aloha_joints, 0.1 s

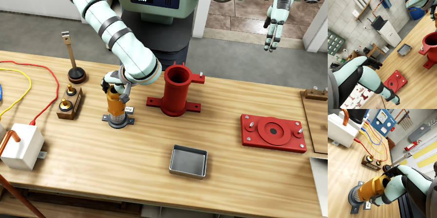R joints 123 18 -110 55 -113 140 -65, 549 -46 137, 0 0 -100, -46 -89 0, 53, tips 13 6 105, 17 72 106, 3 72 106. L joints 2 95 56 125 135 -115 78, 387 366 309, 0 0 -100, -100 0 0, 81, tips 13 10 103, 18 -89 104, 3 -89 105. Torso joints 157. Base. Camera 1055 132 803, -59 -3 -81, -14 99 7
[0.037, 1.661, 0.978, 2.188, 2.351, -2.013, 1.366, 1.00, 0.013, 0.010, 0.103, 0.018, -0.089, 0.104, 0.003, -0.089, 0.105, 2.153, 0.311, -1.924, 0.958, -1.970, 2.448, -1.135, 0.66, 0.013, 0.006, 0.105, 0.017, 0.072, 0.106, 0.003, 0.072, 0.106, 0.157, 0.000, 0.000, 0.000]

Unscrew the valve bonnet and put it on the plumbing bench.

[0.037, 1.659, 0.980, 2.189, 2.353, -2.015, 1.367, 1.00, 0.013, 0.010, 0.103, 0.018, -0.089, 0.104, 0.003, -0.089, 0.105, 2.147, 0.297, -1.938, 0.909, -1.953, 2.484, -1.120, 0.40, 0.013, 0.010, 0.105, 0.017, 0.064, 0.106, 0.003, 0.067, 0.106, 0.157, 0.000, 0.000, 0.000]
